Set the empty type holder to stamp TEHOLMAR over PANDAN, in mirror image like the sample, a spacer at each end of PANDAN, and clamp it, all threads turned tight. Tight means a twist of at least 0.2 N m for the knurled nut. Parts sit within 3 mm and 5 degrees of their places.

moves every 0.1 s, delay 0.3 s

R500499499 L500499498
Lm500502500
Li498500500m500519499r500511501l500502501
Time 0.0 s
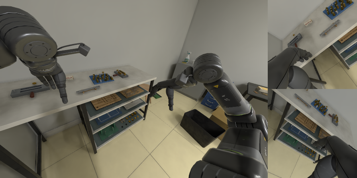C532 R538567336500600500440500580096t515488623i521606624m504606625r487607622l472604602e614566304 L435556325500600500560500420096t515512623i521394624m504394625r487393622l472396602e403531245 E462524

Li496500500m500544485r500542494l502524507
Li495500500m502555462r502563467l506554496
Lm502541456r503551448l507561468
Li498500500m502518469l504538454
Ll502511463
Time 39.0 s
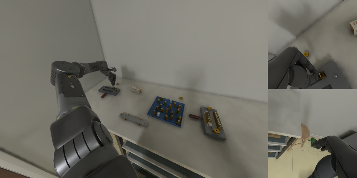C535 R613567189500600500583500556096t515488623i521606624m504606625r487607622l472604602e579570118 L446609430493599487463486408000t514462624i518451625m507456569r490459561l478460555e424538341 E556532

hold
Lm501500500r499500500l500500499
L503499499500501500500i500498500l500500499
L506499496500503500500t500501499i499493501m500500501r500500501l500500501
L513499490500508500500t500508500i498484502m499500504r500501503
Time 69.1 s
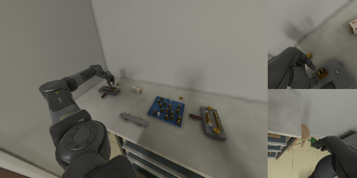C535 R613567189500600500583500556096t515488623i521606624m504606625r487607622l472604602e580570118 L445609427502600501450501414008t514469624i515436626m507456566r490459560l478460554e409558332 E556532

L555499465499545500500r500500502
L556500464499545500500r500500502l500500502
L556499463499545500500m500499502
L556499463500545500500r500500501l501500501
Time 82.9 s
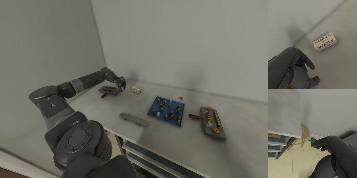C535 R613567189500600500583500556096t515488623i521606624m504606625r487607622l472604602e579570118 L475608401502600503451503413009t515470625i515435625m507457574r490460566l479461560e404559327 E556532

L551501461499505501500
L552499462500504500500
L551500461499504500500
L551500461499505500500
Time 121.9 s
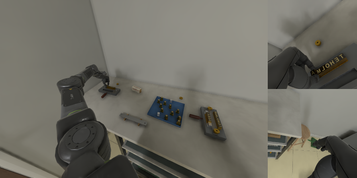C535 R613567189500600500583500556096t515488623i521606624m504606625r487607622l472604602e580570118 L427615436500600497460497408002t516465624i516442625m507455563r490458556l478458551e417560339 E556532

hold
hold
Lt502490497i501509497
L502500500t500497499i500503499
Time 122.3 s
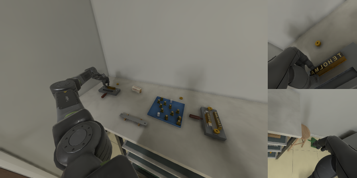C535 R613567189500600500583500556096t515488623i521606624m504606625r487607622l472604602e580570118 L427617436502600501460502408002t515465624i516441625m507455563r490458556l478458551e415560337 E556532

Lt500501500i500499500
L502499500t500502500i500499500
L502495500t500502500i500498500
L502489500t501502500i500498500
L502482499
L505479497501501500500t500501500
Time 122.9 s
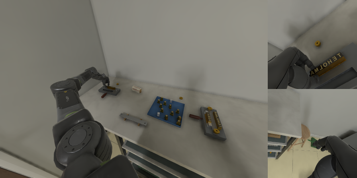C535 R613567189500600500583500556096t515488623i521606624m504606625r487607622l472604602e580570118 L428616436502600501460501408006t515467624i516439625m507455563r490458556l478458551e415560337 E556532

L516483493501503500500t500501500i500499500m500501504r500501502l500501501
L528489489500506500500t500502500r500502506l500502505
L542495484499509501500m499501508l500501504
L551498480500512501500m499500505l500501503
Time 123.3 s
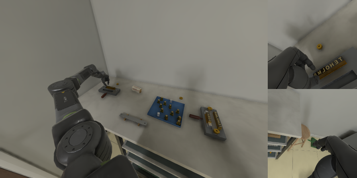C535 R613567189500600500583500556096t515488623i521606624m504606625r487607622l472604602e580570118 L430610435502600502459502409008t515469624i516437625m507455564r490458557l478459551e413560336 E556532

L557499478500513500500m500499504r500500502l500500502
L559499476500513500500m500500502r500500502
L559499476499513500500i499499500m500500502r500500502l501500502
L559499477499514500500m500500502r500500502
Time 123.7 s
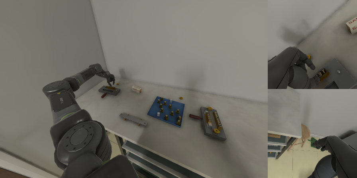C535 R613567189500600500583500556096t515488623i521606624m504606625r487607622l472604602e580570118 L448609427501600501446502416009t515470624i516436625m506456571r490460562l478460556e411559334 E556532

L560499477499514500500m500500502r500500502l501500502
L560499476500514500500r500500502
L559499476500513500500
L558499477500513500500
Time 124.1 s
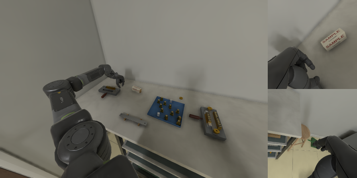C535 R613567189500600500583500556096t515488623i521606624m504606625r487607622l472604602e579570118 L473609417501600500430501429010t515470624i515435625m506456573r490460565l479460558e412558335 E556532

L559499477500513500500l500501501
L560499477500514500500
L560499477499514500500
L559500476499513500500
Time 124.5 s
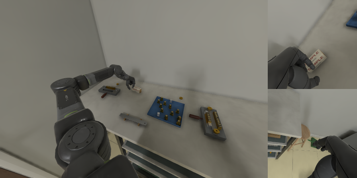C535 R613567189500600500583500556096t515488623i521606624m504606625r487607622l472604602e579570118 L493609409501600501420501441010t515470624i515435625m506456574r490460566l479461559e418558340 E556532

L559500477500513500500
L558499477500513500500
L558499477500514500500e535500517
L557501477500513500500e539500516
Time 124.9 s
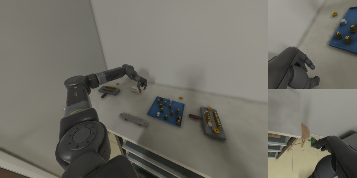C535 R613567189500600500583500556096t515488623i521606624m504606625r487607622l472604602e579570118 L516609399500600500410500456010t515470624i515435625m506456574r490460566l479461560e429560347 E556532

L551503479500512500500e536499513
L543507482500510500500
L530506488500507499500
L518505493500504499500
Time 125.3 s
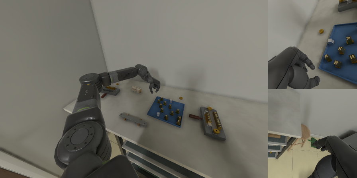C535 R613567189500600500583500556096t515488623i521606624m504606625r487607622l472604602e579570118 L538609390500600500404500473010t515470624i515435625m506456574r490460566l479461560e444560354 E556532

hold
hold
hold
hold
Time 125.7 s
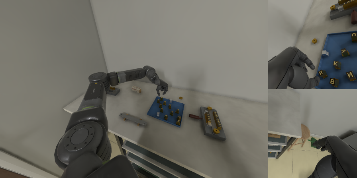C535 R613567189500600500583500556096t515488623i521606624m504606625r487607622l472604602e579570118 L547612386500600500402500480010t515470624i515435625m506456574r490460566l479461560e450561355 E556532

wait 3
L499500500
hold
L499500500
hold
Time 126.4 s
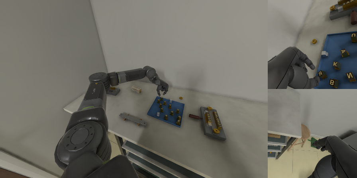C535 R613567189500600500583500556096t515488623i521606624m504606625r487607622l472604602e579570118 L546612386501600500402500480010t515470624i515435625m506456574r490460566l479461560e450561355 E556532

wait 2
L500504498500500501500
L501509496
L501514495
L501514497
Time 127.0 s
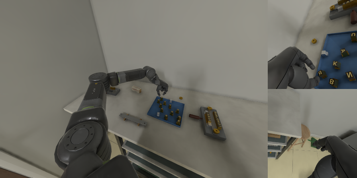C535 R613567189500600500583500556096t515488623i521606624m504606625r487607622l472604602e579570118 L546612386500600500402500480010t515470624i515435625m506456574r490460566l479461560e450561355 E556532

L501511498501500500500
L500507499
L500503500
hold
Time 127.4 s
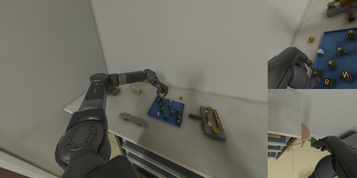C535 R613567189500600500583500556096t515488623i521606624m504606625r487607622l472604602e579570118 L547618385500600500402500480010t515470624i515435625m506456574r490460566l479461560e450562355 E556532

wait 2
Lt500496500i501505500
hold
Li501505500
Lt499497500i500505500
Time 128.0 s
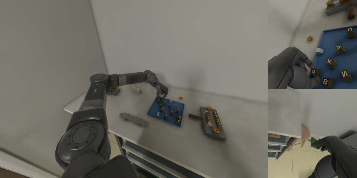C535 R613567189500600500583500556096t515488623i521606624m504606625r487607622l472604602e579570118 L547619385500600501402500480010t515470624i515435625m506456574r490460566l479461560e450563355 E556532

Lt500501500i500501500
Lt500496499i500505498r500500499l500499499
Lt501490497i502510496m500500497r500500497l501500497
Lt501486495i502513495
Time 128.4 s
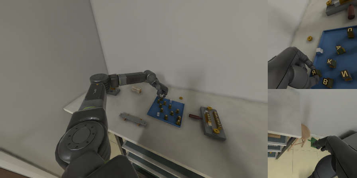C535 R613567189500600500583500556096t515488623i521606624m504606625r487607622l472604602e579570118 L547618385500600501402500480004t515467624i516440626m506456574r490460566l479461560e450563355 E556532

L500497500m500500497r500500497l501499497
L500492500t501486496i502512496m500500497r500500497l501500497
L500483500m500500497r500500497l501500498
L500474500m500500497r500500497l500500498
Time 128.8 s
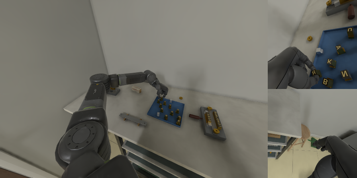C535 R613567189500600500583500556096t515488623i521606624m504606625r487607622l472604602e579570118 L547618385499600501402500480002t515466624i516442625m506456571r490460563l479461557e450563355 E556532

L495470501500499500500t502488496i502513495m500500497r500500497l500500498
L487473505500497500500
L474480510500494499500m500500497r500499497l500499498
L459489516500491499500
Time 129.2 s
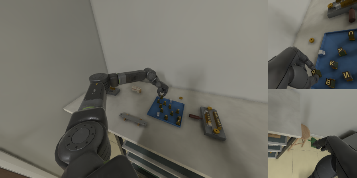C535 R613567189500600500583500556096t515488623i521606624m504606625r487607622l472604602e579570118 L546612385500600501402500480002t515465624i516441625m507456568r490460560l479461554e449561355 E556532

L447496521500489498500t501487496m500500497
L441499524500488498500
L438499525501487498500m500499498r499499499l500499499
L437499525501486499500
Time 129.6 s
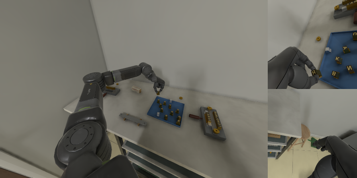C535 R613567189500600500583500556096t515488623i521606624m504606625r487607622l472604602e579570118 L535605390501600501404501471002t516466624i516442625m507456565r490459557l479460552e438560352 E556532

L438499525501486499500
L439499525501486499500r500498499
L438498526501486498500e471501479
L438499525501486499500
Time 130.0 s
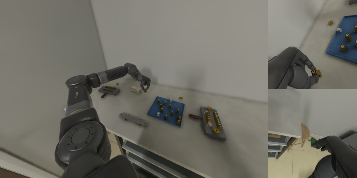C535 R613567189500600500583500556096t515488623i521606624m504606625r487607622l472604602e579570118 L511605400503600502411504454002t515466624i516442625m507455563r490458556l478459551e422559343 E556532

L439499525501486499500
L439499525502486499500
L438498526502486499500
L438499525502486499500
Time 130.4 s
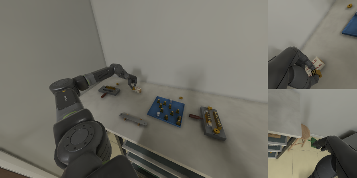C535 R613567189500600500583500556096t515488623i521606624m504606625r487607622l472604602e579570118 L486605410505600504422506438003t515466624i516442625m507455563r490457556l478459551e412559335 E556532

L439499525501486499500e492504492
L438499525502486499500
L440499525502486499500
L440500525502486500500
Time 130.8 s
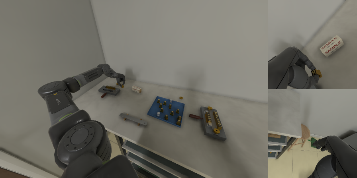C535 R613567189500600500583500556096t515488623i521606624m504606625r487607622l472604602e579570118 L461605421506600507435509425002t515466624i516442625m507455563r490457556l478459551e407559330 E556532

L444500524502487500500
L451502521502489500500
L461504516502491500500
L476504510501494500500
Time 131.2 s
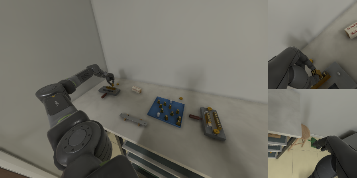C535 R613568189500600500583500556096t515488623i521606624m504606625r487607622l472604602e580571118 L437605431506599511451512414002t515466624i516442625m507455563r490457556l478459551e408560331 E556532

L488502505
hold
hold
hold
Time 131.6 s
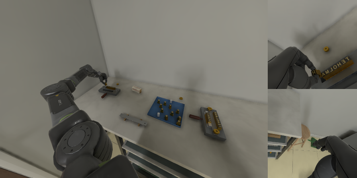C535 R613568189500600500583500556096t515488623i521606624m504606625r487607622l472604602e580571118 L423607437505599513460514409002t515466624i516442625m507455563r490457556l478459551e410561333 E556532

hold
hold
L503498500
hold
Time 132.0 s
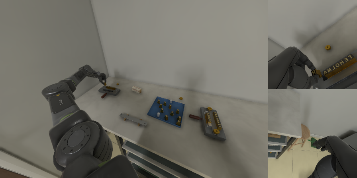C535 R613568189500600500583500556096t515488623i521606624m504606625r487607622l472604602e580571118 L423607437505599513461514409002t515466624i516442625m507455563r490457556l478459551e410561333 E556532

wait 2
L502499499
L502501499500499499500
L501504500500498499500
L501505500500497499500
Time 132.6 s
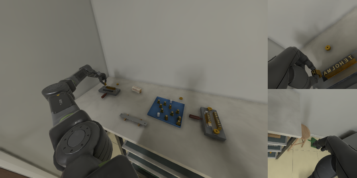C535 R613568189500600500583500556096t515488623i521606624m504606625r487607622l472604602e580571118 L423607437505599513461514409002t515466624i516442625m507455563r490457556l478459551e410561333 E556532

L501505500500497499500
L501505499
L502505499
L502505499
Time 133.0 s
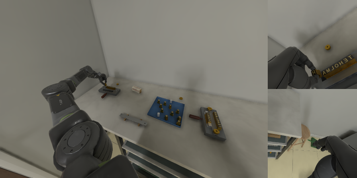C535 R613568189500600500583500556096t515488623i521606624m504606625r487607622l472604602e580571118 L423609437506599513464514408002t515466624i516442625m507455563r490457556l478459551e410561333 E556532

L503504499
L502504499
L502505500
L502504500
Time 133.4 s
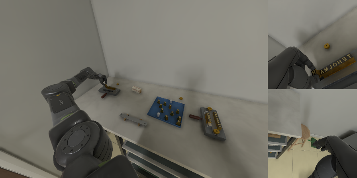C535 R613568189500600500583500556096t515488623i521606624m504606625r487607622l472604602e580571118 L423612437507599513464514408002t515466624i516442625m507455563r490457556l478459551e410562332 E556532

L502503500
hold
L501500500
L501499500
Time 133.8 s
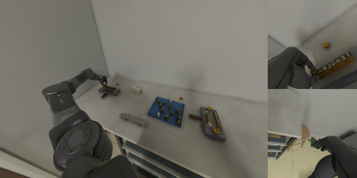C535 R613568189500600500583500556096t515488623i521606624m504606625r487607622l472604602e580571118 L424614437507599513464514408002t515466624i516442625m507455563r490457556l478459551e410562332 E556532

hold
L501499498t503486495i502512496
L501500497499500500500
L501501499497500501500
L502502501494500502500
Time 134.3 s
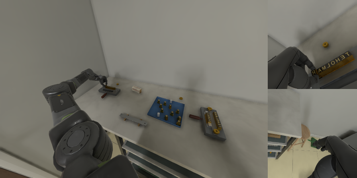C535 R613568189500600500583500556096t515488623i521606624m504606625r487607622l472604602e580571118 L423614437507599513464514408002t515466624i516442625m507455563r490457556l478459551e410562332 E556532

L503503503492500503500t502488496
L503504503492500504500
L503503503494500503500
L503502501496500502500
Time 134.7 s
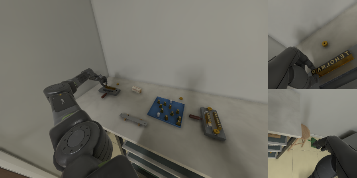C535 R613568189500600500583500556096t515488623i521606624m504606625r487607622l472604602e580571118 L423615437505600508464509407002t515465624i516441625m507455563r490457556l478459551e413561336 E556532

L503500500498500501500
hold
hold
L502499500t501492498i501509497
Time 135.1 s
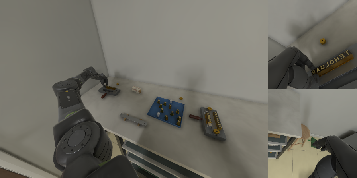C535 R613568189500600500583500556096t515488623i521606624m504606625r487607622l472604602e580571118 L424617437502600500464501407002t515465624i516441625m507455563r490457556l478459551e417561339 E556532

Lt500498499i500502499
L502500500t500501500i500499500
Lt500501500i500498500
Lt501502500i500498500
Lt501502500i500498500
hold
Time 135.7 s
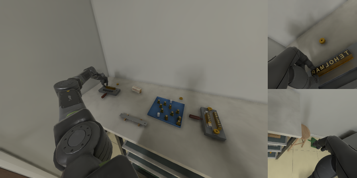C535 R613568189500600500583500556096t515488623i521606624m504606625r487607622l472604602e580571118 L424617438502600500464500407004t515467624i516440625m507455563r490457556l478459551e417561339 E556532

hold
Li500498500m500501504r500502504l500500502
L501498499t500501500l500501503
L501496499m500501508r500502507l501502506
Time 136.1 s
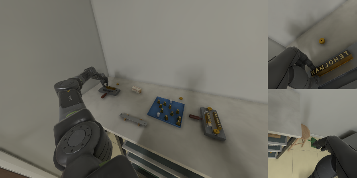C535 R613568189500600500583500556096t515488623i521606624m504606625r487607622l472604602e580571118 L424617438502600500464501407008t515469624i516438625m507455562r490457556l478459551e417561339 E556532

L501493500t500502501m500500505
L501488500l500500503
L503482498500501500500m499500502r500500502l500500502
L508480494500505500500i499500500m499500502r500500502l500500502
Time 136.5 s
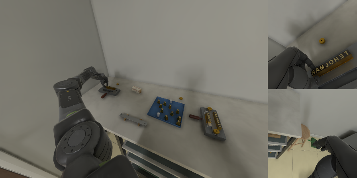C535 R613568189500600500583500556096t515488623i521606624m504606625r487607622l472604602e580571118 L424616437501600500464501407009t515470624i516436625m507456570r490459562l479461556e417561339 E556532

L517485487500512500500m500500502r500500502
L527491480500520501500m500500502r500500502
L538496472500529501500m500500502
L545498466499535500500m500500502e491507490
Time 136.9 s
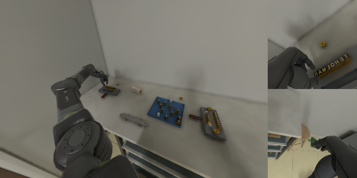C535 R613568189500600500583500556096t515488623i521606624m504606625r487607622l472604602e580571118 L426610435502600500457501410010t515471625i515435626m506456572r490459565l478461559e415560337 E556532

L550499461499538500500
L551500461499539500500
L551499461500539500500
L551500460500540499500
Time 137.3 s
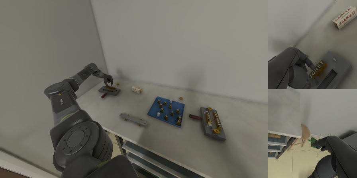C535 R613567189500600500583500556096t515488623i521606624m504606625r487607622l472604602e580570118 L442609423500600500423500436010t515471625i515435626m506456574r490459566l478460559e411562334 E556532

L552500460499540500500
L551500461499540500500
L552499460499540500500
L551500460499539500500
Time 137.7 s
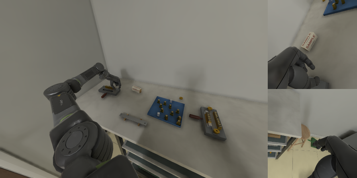C535 R613567189500600500583500556096t515488623i521606624m504606625r487607622l472604602e580570118 L461609407500600500401500484010t515471625i515435626m506456574r490459566l478460559e412562335 E556532

L551500461499539500500
L550500461499539500500
L551499461499540500500
L550499461500539500500
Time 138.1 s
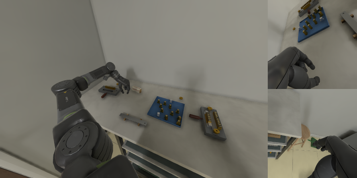C535 R613567189500600500583500556096t515488623i521606624m504606625r487607622l472604602e579570118 L480609392499600500407499536010t515471625i515435626m506456574r490459566l478460559e418561340 E556532

L550499461500539500500
L550500461499538500500e541493521
L550500461499539500500
L549499462500539500500
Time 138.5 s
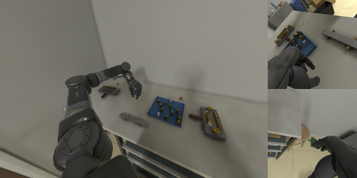C535 R613567189500600500583500556096t515488623i521606624m504606625r487607622l472604602e579570118 L500609376499600501439499579010t515471625i515435626m506456574r490459566l478460559e431559348 E556532

L549500461500538500500
L547501463499536500500
L543505466499533500500e555496507
L535507472499528499500e550496504
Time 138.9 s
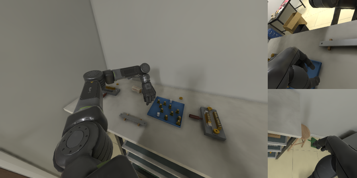C535 R613567189500600500583500556096t515488623i521606624m504606625r487607622l472604602e579570118 L519609361499600501488499599010t515471625i515435626m506456574r490459566l478460559e451557355 E556532

L523506481500519499500
L512504490500510500500
L504502497500504500500
hold
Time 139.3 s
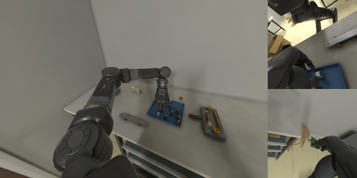C535 R612567189500600500583500556096t515488623i521606624m504606625r487607622l472604602e579570118 L532611349500600500527500596010t515471625i515435626m506456574r490459566l478460559e469555357 E556532

hold
L500499500
hold
L498503500
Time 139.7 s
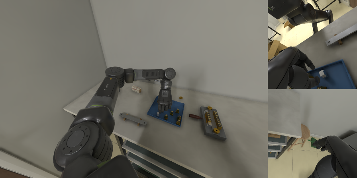C535 R613567189500600500583500556096t515488623i521606624m504606625r487607622l472604602e579570118 L534612348500600500530500595010t515471625i515435626m506456574r490459566l478460559e471555357 E556532

L495509501
L493515502
L495516502
L497514501
L499509500
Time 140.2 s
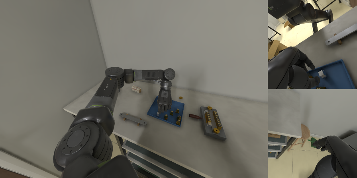C535 R612567189500600500583500556096t515488623i521606624m504606625r487607622l472604602e579570118 L533614348500600500530500595010t515471625i515435626m506456574r490459566l478460559e470557357 E556532

L499505500
hold
hold
L500499500500501499500
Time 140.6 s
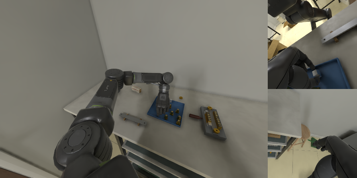C535 R613567189500600500583500556096t515488623i521606624m504606625r487607622l472604602e579570118 L532619349500600500530500595010t515471625i515435626m506456574r490459566l478460559e470558357 E556532

hold
hold
Lt500495500i501505500
Lt500494500i501506500
